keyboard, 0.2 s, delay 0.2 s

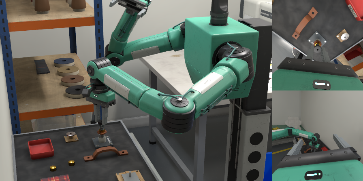R -47 340 1754, -32 11 -94, -89 -36 27, 110. L -140 712 1508, -1 100 1, -78 -1 63, 25. Camera 817, 0 37 93, 100 1 0

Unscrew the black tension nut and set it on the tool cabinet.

L> r1 q22 x12
